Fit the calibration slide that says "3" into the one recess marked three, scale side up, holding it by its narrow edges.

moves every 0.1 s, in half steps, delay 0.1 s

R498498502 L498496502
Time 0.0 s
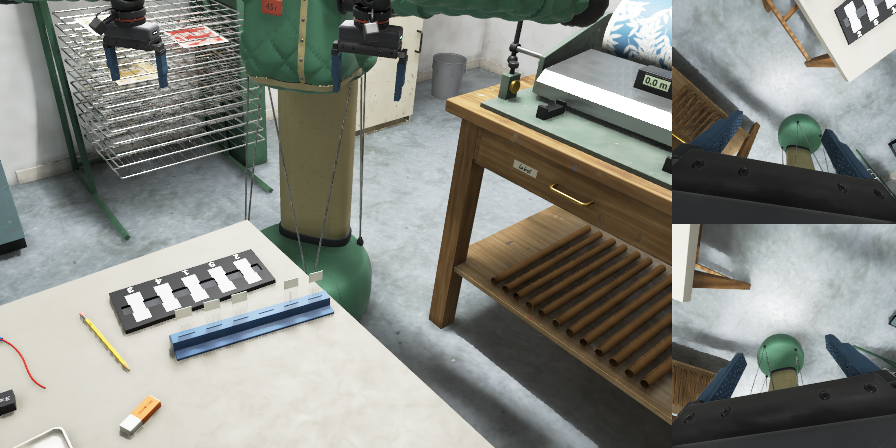C535 R394628563500600500404500529110e295591640 L518612517500600500404500528110e631574571

L493500497498498500500
L484508489494496499491
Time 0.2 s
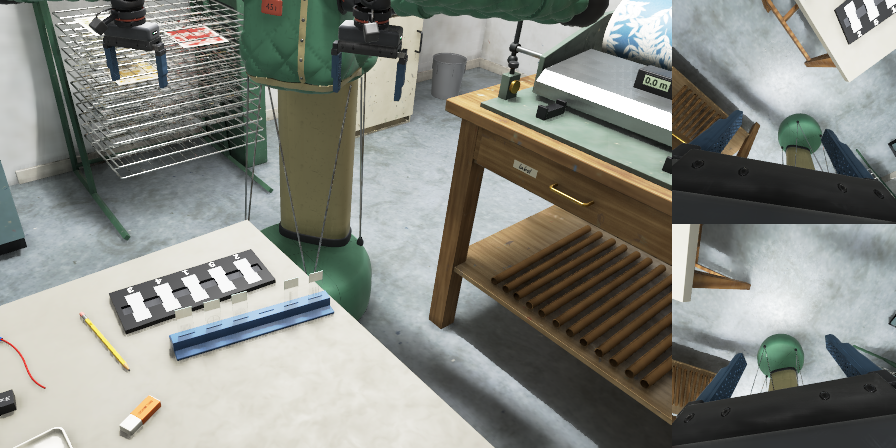C535 R393628563500600500404500529110e295591640 L518612517500600500404500528110e631574571

L471518475487492498500
L456528461481488497490
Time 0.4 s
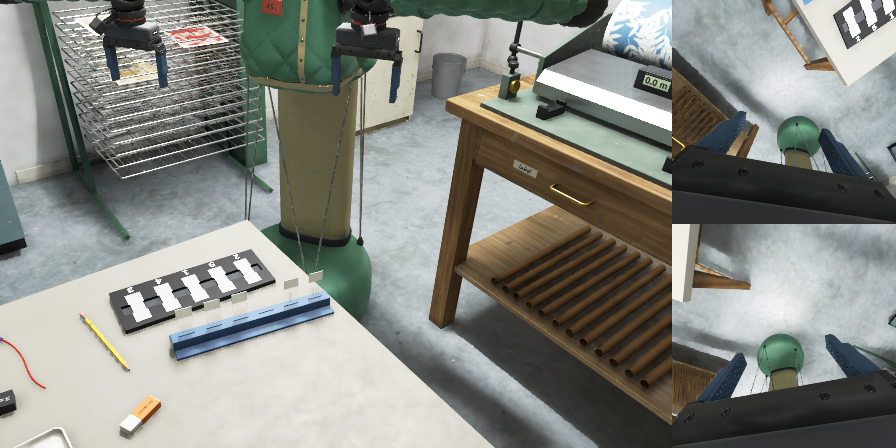C535 R394628563500600500404500529110e295591640 L516614515500600498404501526101e630575570

L443536448475484497500
L436542439471480497491e441502444
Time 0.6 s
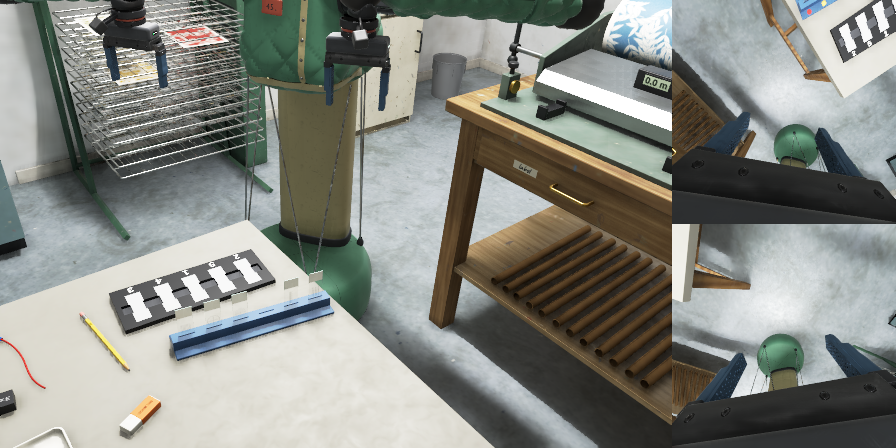C535 R393628563500600500404500529110e295591640 L511617510501600490402503522091e627575567

L431546436469480498500e434502441
L429546434469480498490e430504440
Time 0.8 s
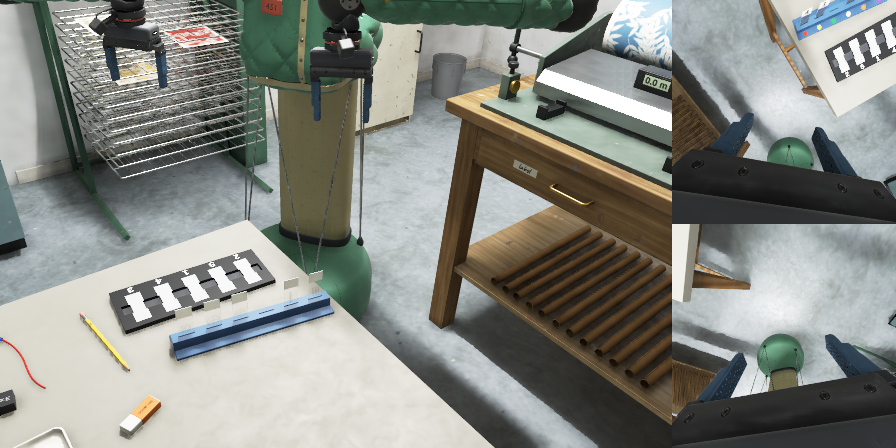C535 R393628563500600500404500529110e295591640 L504622503503598481401506514082e621575562

L431546434469480498500e423508439
L431546434467478498491e413512437
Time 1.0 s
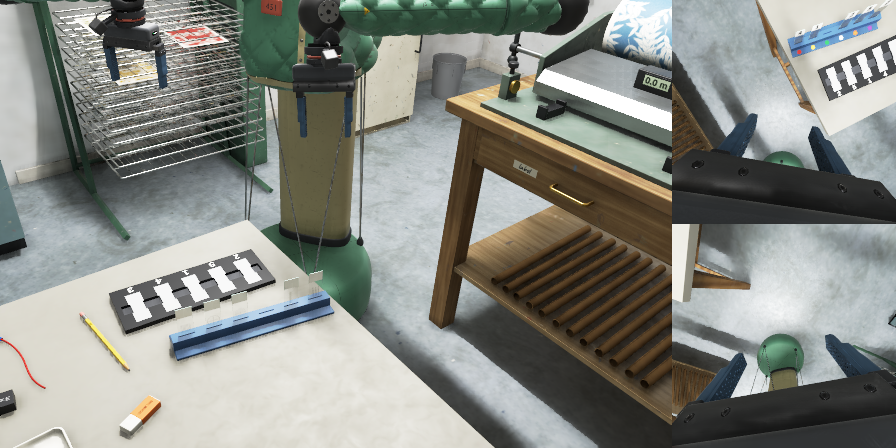C535 R393628563500600500404500529110e295591640 L497627496506595471400508506072e615575557

L431546434467478496500e413518439
L431544434467480498490e405518441
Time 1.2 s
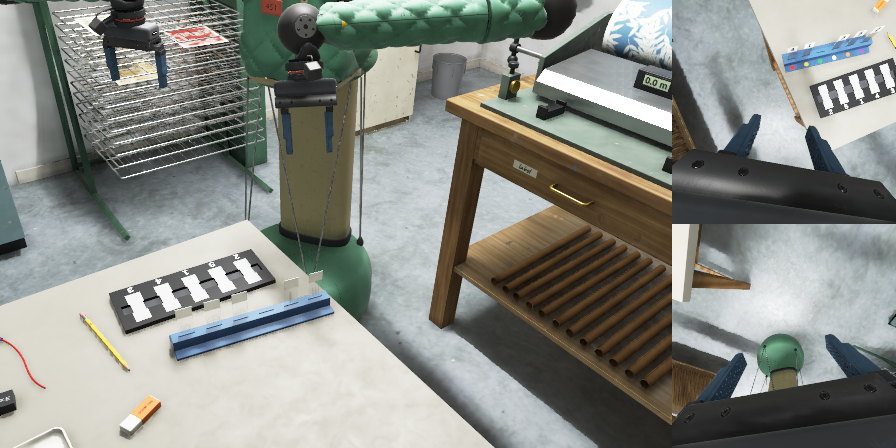C535 R393628563500600500404500529110e295591640 L490633489509592461400509497063e607576551

L430548432467480498500e399520442
L432544433469480498491
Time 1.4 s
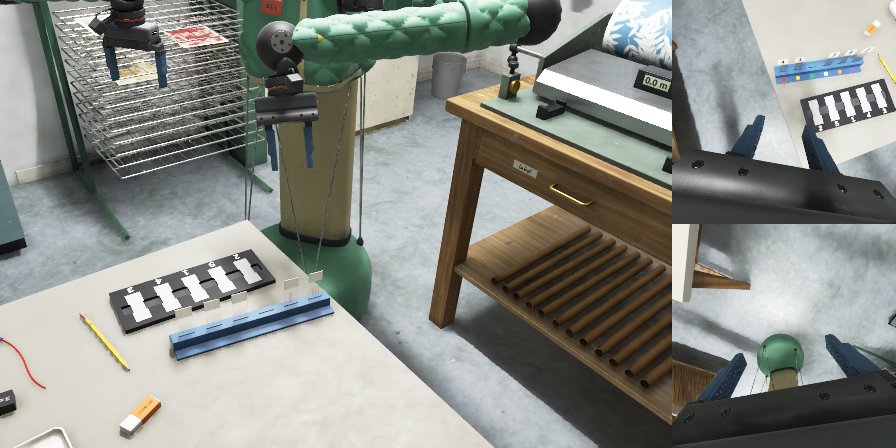C535 R393628563500600500404500529110e295591640 L484636484512588454401509491053e598577546

L432546433469478496500
L436544433469478496492
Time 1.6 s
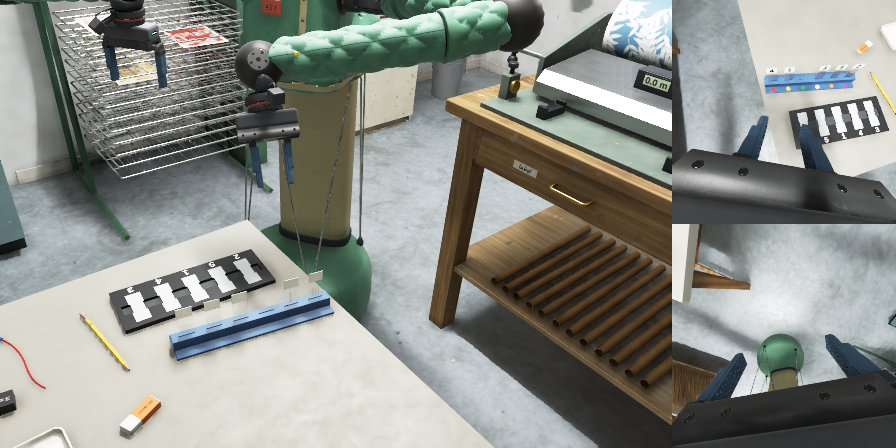C535 R393628563500600500404500529110e295591640 L475643475518581445402508481044e589579541

L440548432469480498500e390534458
L446550429469482498500e393538463
